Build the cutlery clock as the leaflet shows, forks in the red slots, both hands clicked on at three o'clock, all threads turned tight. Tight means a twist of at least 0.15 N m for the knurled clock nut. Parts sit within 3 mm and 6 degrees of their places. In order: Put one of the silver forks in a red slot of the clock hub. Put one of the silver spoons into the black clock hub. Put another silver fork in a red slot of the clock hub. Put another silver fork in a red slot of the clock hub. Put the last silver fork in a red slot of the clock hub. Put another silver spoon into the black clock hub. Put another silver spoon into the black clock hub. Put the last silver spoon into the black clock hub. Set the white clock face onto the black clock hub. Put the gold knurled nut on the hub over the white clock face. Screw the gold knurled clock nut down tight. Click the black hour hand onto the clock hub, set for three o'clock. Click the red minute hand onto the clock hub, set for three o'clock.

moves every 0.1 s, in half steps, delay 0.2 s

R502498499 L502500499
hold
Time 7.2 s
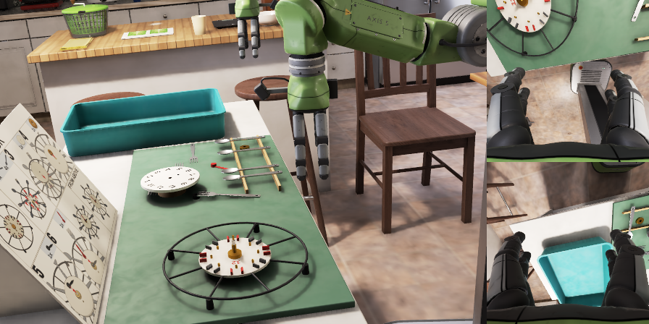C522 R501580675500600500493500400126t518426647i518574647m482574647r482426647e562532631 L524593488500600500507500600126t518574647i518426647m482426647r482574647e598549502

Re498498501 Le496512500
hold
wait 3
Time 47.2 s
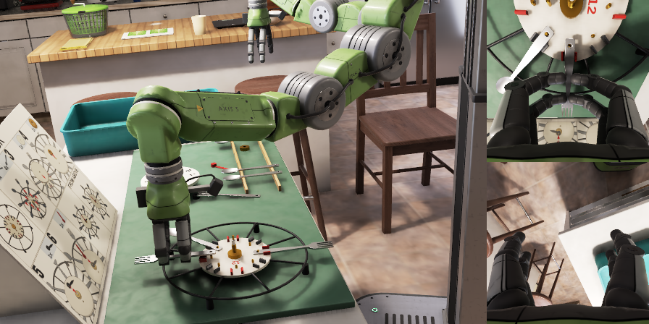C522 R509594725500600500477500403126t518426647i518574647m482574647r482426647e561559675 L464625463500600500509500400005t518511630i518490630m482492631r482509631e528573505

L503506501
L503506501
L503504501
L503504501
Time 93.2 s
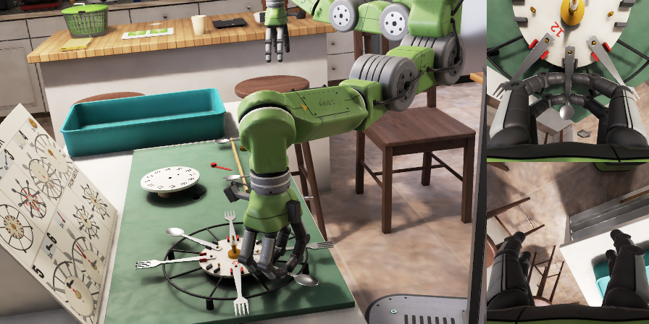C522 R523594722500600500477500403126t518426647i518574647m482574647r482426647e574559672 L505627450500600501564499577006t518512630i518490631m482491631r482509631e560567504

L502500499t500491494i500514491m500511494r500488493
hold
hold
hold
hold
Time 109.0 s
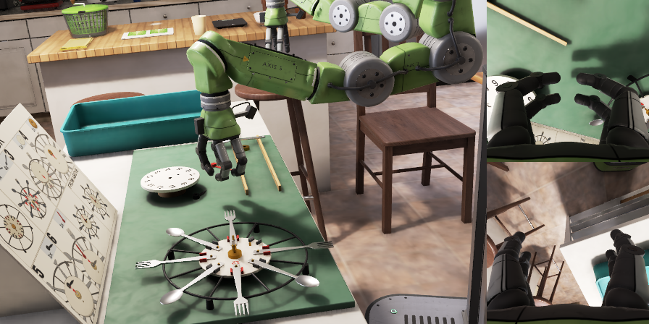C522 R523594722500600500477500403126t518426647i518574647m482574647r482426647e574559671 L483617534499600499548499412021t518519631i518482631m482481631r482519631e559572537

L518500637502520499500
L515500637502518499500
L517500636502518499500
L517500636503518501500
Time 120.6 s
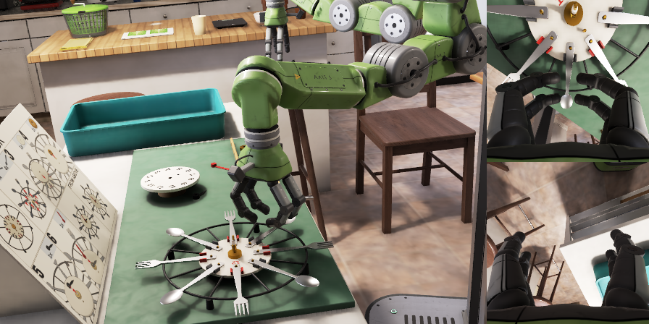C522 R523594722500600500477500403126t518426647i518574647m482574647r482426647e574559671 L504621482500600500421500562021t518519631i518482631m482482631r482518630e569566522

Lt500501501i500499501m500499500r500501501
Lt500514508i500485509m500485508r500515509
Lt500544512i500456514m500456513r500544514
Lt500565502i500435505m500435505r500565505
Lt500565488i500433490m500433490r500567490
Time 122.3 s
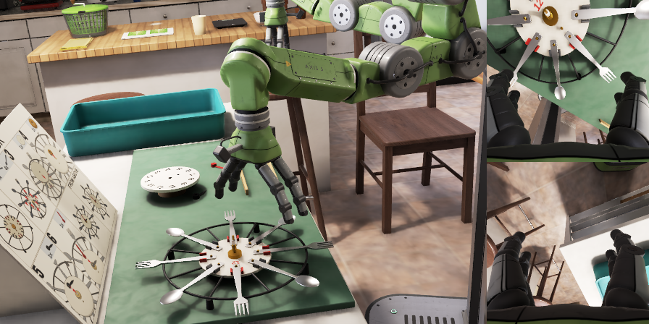C522 R523594722500600500477500403126t518426647i518574647m482574647r482426647e574559671 L497612491500600500437500577126t518582642i518415640m482415640r482584641e564564524

L420494601501578502500t500500499i500503501m500501500r500498501
L420498601503578501500t500496501i500510504m500507503r500491503
L420498601503578501500t500500499i500501500m500501500r500499500
L420500601501578502500t500496502i500506503m500507503r500493503
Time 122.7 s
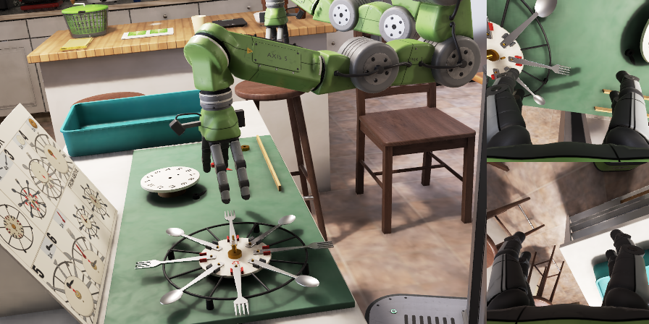C522 R523594722500600500477500403126t518426647i518574647m482574647r482426647e574559671 L480610511501600499487501599126t518581642i518420643m482419642r482580643e552563528

L422502600501578502500t500500501i500497499m500499500r500503499
L424506596501576502500
L428510590502570504500m500497499
L440518575502558504500
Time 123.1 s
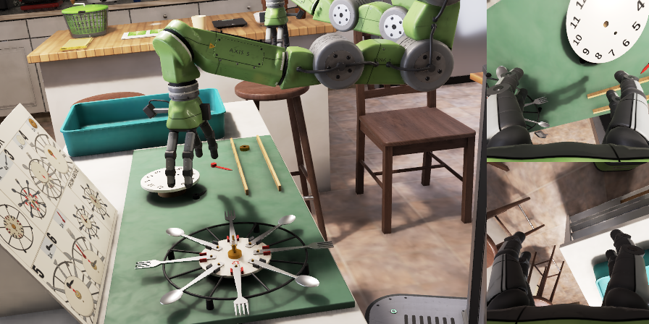C522 R523594722500600500477500403126t518426647i518574647m482574647r482426647e574559671 L464610532501600499541500591126t518579644i518423645m482423644r482576644e537561535

L455524556502544504500r500501500
L476524531501526502500i500499500
L490520512501512502500
L498512501
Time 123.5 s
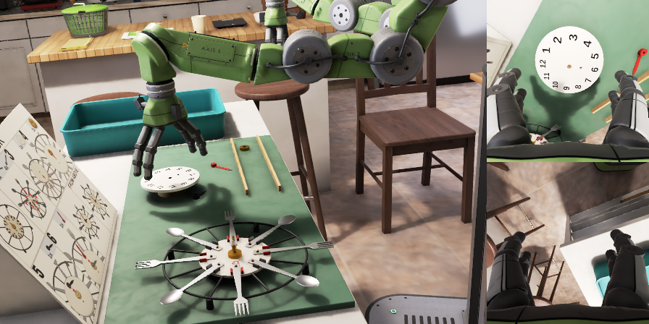C522 R523594722500600500477500403126t518426647i518574647m482574647r482426647e575559671 L452614547501600500572500569126t518579644i518421644m482421643r482579643e528560541

hold
hold
hold
hold
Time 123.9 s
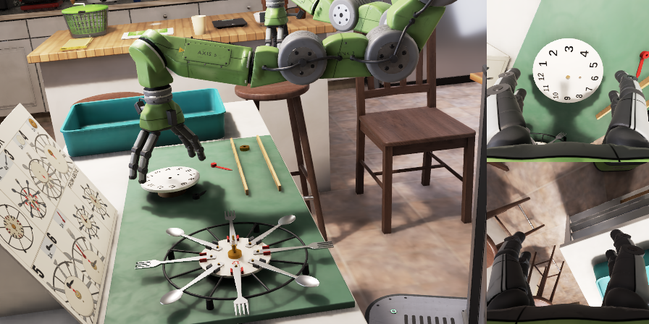C522 R523594722500600500477500403126t518426647i518574647m482574647r482426647e575559671 L451616547500600500574500567126t518579644i518420643m482421643r482580643e528561541

L502506499500502500500e498494501
L502516499
L504526498
L504534498501502502500
L502528499
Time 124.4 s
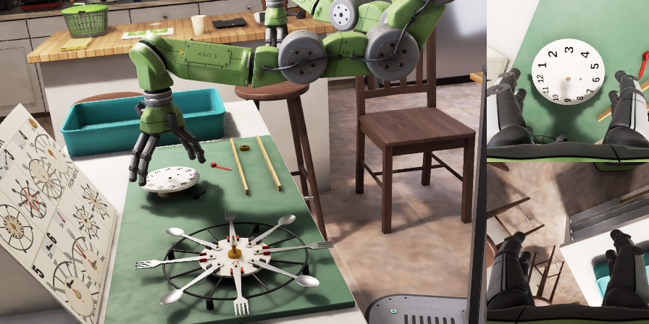C522 R523594722500600500477500403126t518426647i518574647m482574647r482426647e575559671 L451620548500600500575500566126t518579644i518420643m482421643r482580643e528561541

L502518499
hold
hold
hold
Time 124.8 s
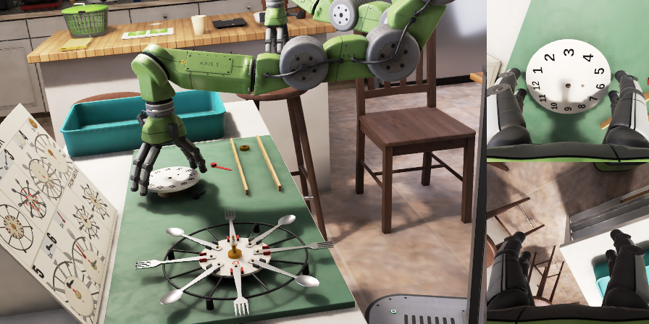C522 R523594722500600500477500403126t518426647i518574647m482574647r482426647e575559671 L451624548500600500575500566126t518579644i518420643m482421643r482580643e528563541

hold
L504500498t500497502i500503502m500501501r500497502
Lt500491503i500509503m500506503r500492503
Lt500488503i500513503m500510503r500488503
L502498499i500512501m500511502r500489501
Lt500497500i500506500r500494500
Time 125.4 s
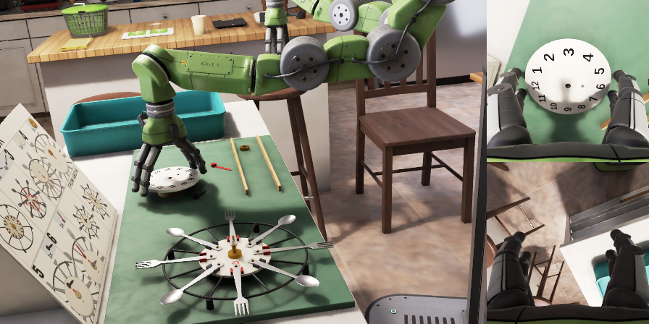C522 R523594722500600500477500403126t518426647i518574647m482574647r482426647e575559671 L451624548500600500575500566126t518574646i518426646m482424645r482575646e529563541

Lt500507499i500505502m500504502r500496502
Lt500500501i500513504m500512504r500487504
Lt500493503i500522505m500522505r500477505
Lt500488503i500525504m500524504r500473505
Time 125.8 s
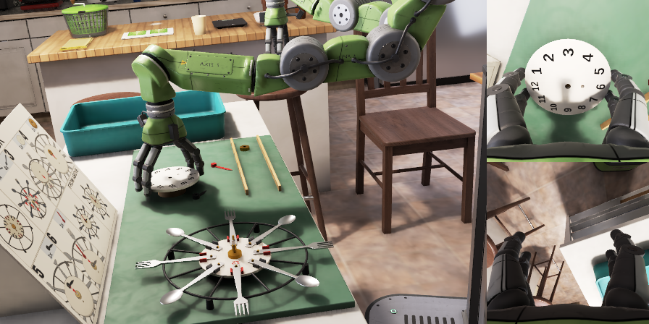C522 R523594722500600500477500403126t518426647i518574647m482574647r482426647e575559671 L451624548500600500575500566126t518573646i518431646m482430646r482571646e529563541

Lt500490503
Lr500472505
Lr500473505
hold
L504496498
L504484498
L503466494500498500500
L512444476500492500500
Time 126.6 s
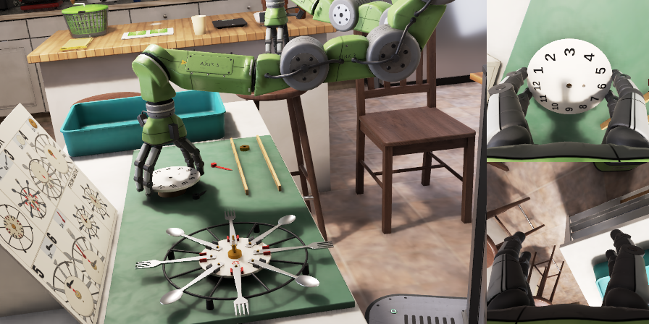C522 R523594722500600500477500403126t518426647i518574647m482574647r482426647e575559671 L451624548500600500575500566122t519572647i518434647m482434647r482571646e529563541

L525432448502484499500
L539440416502474499500
L551456390499466498500
L558474374499462498500
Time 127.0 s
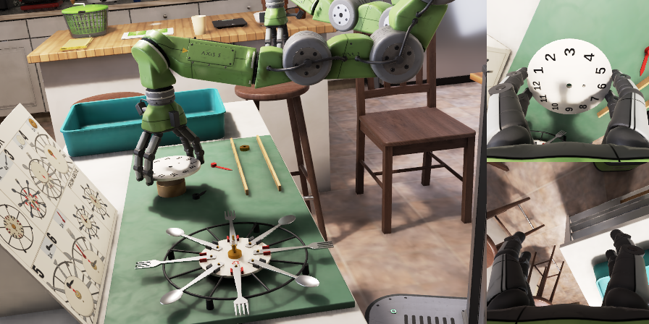C522 R523594722500600500477500403126t518426647i518574647m482574647r482426647e575559671 L454613541499600501570500571122t519572647i518434647m482434647r482571646e533559537

L560486369499460498500
L560496369499458498500e537508449
L560498369499458498500e533510451
L560498369500460500500e530508450
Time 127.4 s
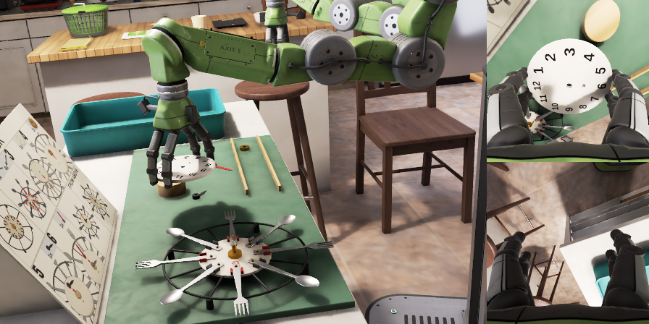C522 R523594722500600500477500403126t518426647i518574647m482574647r482426647e574559671 L465608516500600500549500587122t519572647i518434647m482434647r482571646e542560526

L560500369500460500500e527502452
L559502372499460498500e522502452
L556506375499460498500
L551512387497464499500
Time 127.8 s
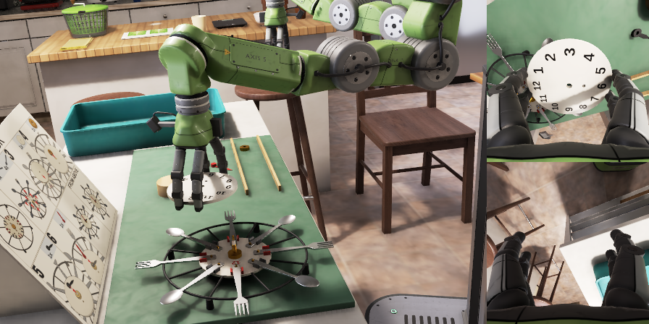C522 R523594722500600500477500403126t518426647i518574647m482574647r482426647e574559671 L477608489499600501522499598122t519572647i518434647m482434647r482571646e548561516

L544518407497470499500
L532520436497480499500
L519520463500488500500
L510516484500494500500
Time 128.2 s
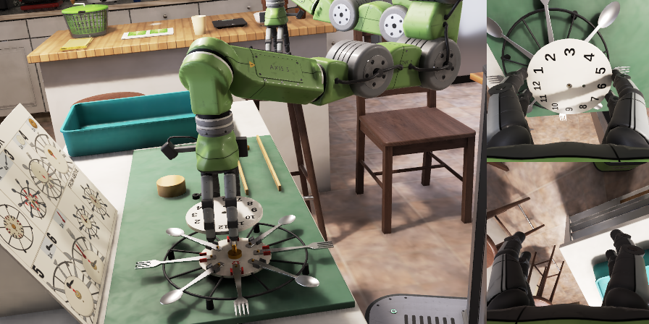C522 R523594722500600500477500403126t518426647i518574647m482574647r482426647e574559671 L487611468500600500498500600122t519572647i518434647m482434647r482571646e551562508

L504512495
hold
L503500501498500501500
hold
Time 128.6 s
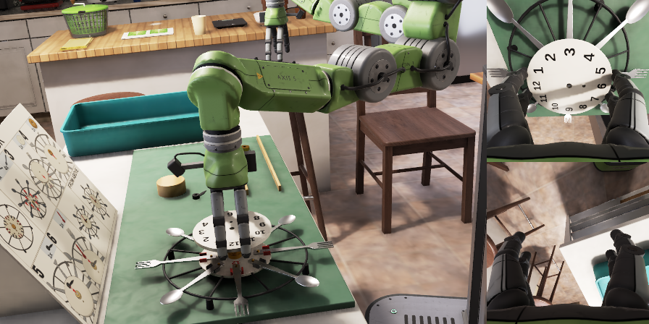C522 R523594722500600500477500403126t518426647i518574647m482574647r482426647e574559671 L488615464500600501494499600122t519572647i518434647m482434647r482571646e551563507

hold
hold
L503500501500502500500
L503504501
L502508499500502500500
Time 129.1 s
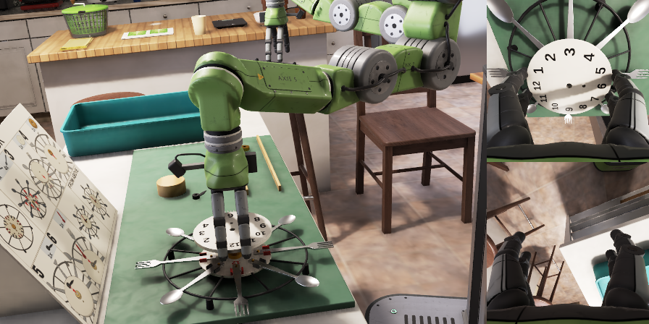C522 R523594722500600500477500403126t518426647i518574647m482574647r482426647e574559671 L488615464500600500494500600122t519572647i518434647m482434647r482571646e551563508

L502510499i500522504r500472505
L503510501
L503510501
L503510501
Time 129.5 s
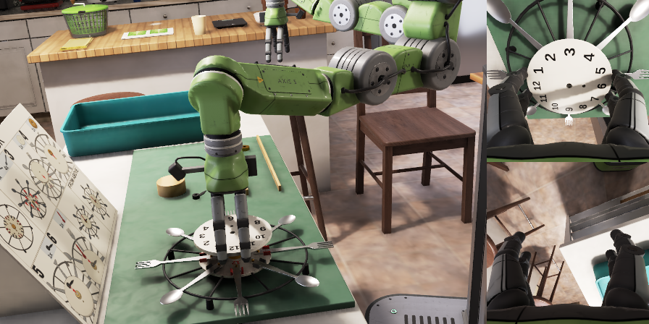C522 R523594722500600500477500403126t518426647i518574647m482574647r482426647e574559671 L488617464500600500495500600122t519572647i518434647m482434647r482571646e551564508

L502510499
L503510501
L502510499
L501510502
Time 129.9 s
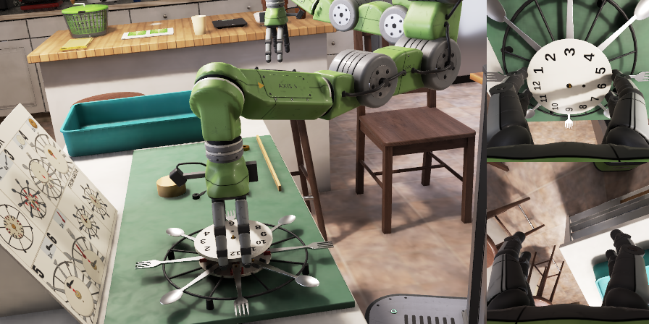C522 R523594722500600500477500403126t518426647i518574647m482574647r482426647e574559671 L488619464500600500495500600122t519572647i518434647m482434647r482571646e551566508

L500510500
L503508501
L502508499
L503508501
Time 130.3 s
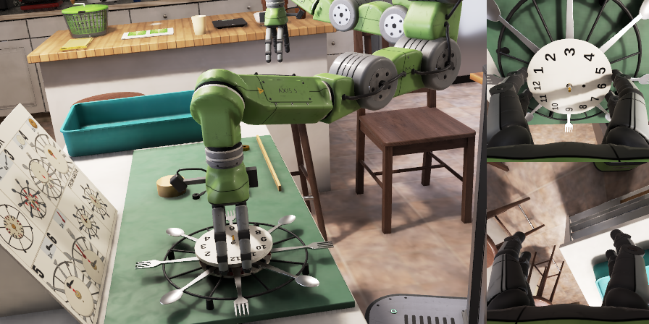C522 R523594722500600500477500403126t518426647i518574647m482574647r482426647e574559671 L488622464500600500495500600122t519572647i518434647m482434647r482571646e552567508

L503508501
L503506501
L502504499
L502502499
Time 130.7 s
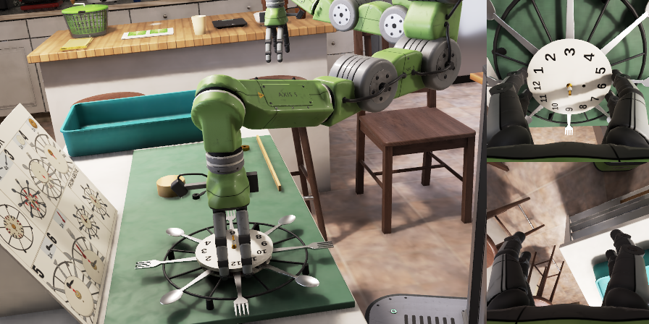C522 R523594722500600500477500403126t518426647i518574647m482574647r482426647e574559671 L488624464500600500495500600122t519572647i518434647m482434647r482571646e552568508

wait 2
Lt499495502i500511503m500510503r500486504
L503500501500498500500t500501500i500500501m500500501r500500501
Li500499500m500499500r500501500
L503500501502498499500t500501500i500499500m500499500r500501500
